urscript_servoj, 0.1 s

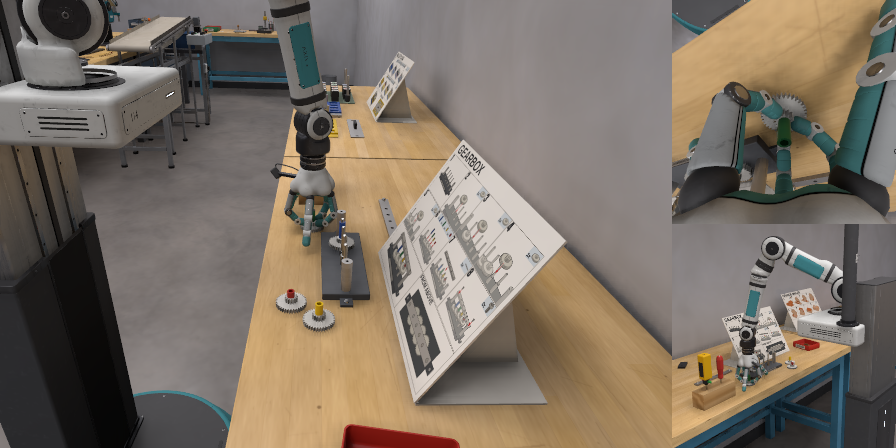R joints -29 55 112 0 13 16, 447 216 869, 0 0 -100, 97 24 0, 16, tips 0 -16 133, 113 -36 129, 10 13 133, -10 13 133, -113 -36 129. Torso joints 866. Base. Camera 481 -791 1372, 2 90 -44, 100 -1 3
servoj([-0.5095, 0.9531, 1.9575, -0.0082, 0.2282, 0.2778])
rq_move(228)
set_thumb([0.000, -0.016, 0.133])
set_index([0.113, -0.036, 0.129])
set_middle([0.010, 0.013, 0.133])
set_ring([-0.010, 0.013, 0.133])
set_little([-0.113, -0.036, 0.129])
set_torso([0.866])
set_base([0.000, 0.000, 0.0000])

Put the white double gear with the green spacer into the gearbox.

rq_move(253)
set_thumb([0.000, -0.015, 0.131])
set_index([0.111, -0.036, 0.131])
set_middle([0.009, 0.012, 0.131])
set_ring([-0.009, 0.012, 0.131])
set_little([-0.112, -0.036, 0.130])
